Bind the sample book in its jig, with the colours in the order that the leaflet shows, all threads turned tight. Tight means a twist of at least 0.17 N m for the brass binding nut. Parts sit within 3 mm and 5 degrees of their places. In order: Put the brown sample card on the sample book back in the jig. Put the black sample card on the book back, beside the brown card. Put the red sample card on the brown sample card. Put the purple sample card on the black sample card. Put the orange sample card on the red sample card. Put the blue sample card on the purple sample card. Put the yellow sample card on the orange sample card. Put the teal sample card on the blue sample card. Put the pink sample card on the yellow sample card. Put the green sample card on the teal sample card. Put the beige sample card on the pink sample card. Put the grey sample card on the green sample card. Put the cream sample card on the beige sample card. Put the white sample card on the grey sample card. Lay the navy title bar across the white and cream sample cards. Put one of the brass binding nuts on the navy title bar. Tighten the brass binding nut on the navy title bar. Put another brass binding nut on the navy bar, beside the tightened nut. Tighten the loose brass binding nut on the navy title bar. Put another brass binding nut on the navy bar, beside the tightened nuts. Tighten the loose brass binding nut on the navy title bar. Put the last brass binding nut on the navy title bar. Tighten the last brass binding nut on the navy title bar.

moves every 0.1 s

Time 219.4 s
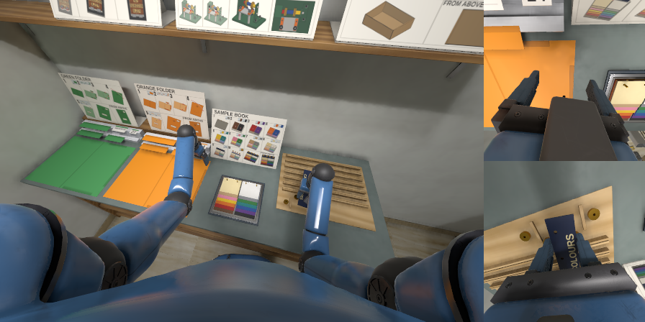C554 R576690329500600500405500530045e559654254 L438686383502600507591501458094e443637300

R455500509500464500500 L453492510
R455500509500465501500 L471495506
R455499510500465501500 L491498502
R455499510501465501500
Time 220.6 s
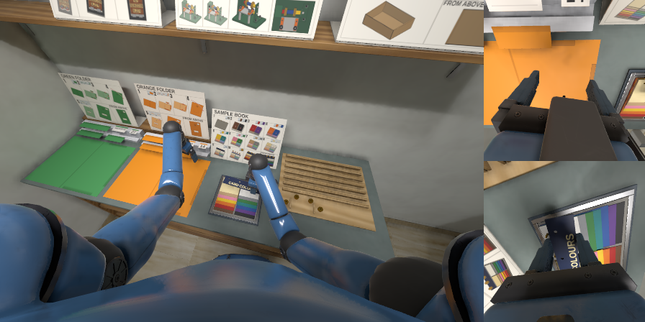C554 R515692342500600500472500404045e544649269 L425684386501600508591502458094e438634304

R492503501
R500504500
R502503499
hold
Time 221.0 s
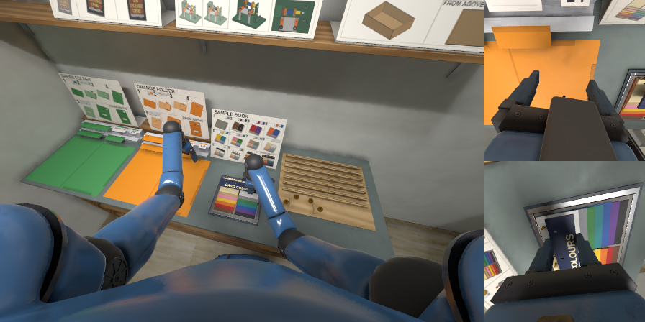C554 R513694343500600500477500403045e543649270 L425684386501600508591502458094e438634304

R500500500
hold
hold
hold
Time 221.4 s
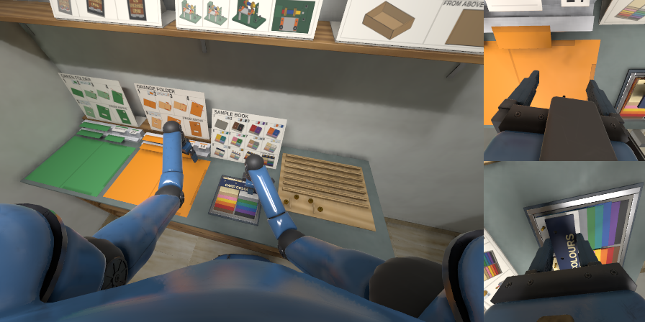C554 R513694343500600500477500403045e543649269 L425684386501600508591502458094e438634304

hold
L500500500
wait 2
R501502507
R503504513500499500500
R504505516
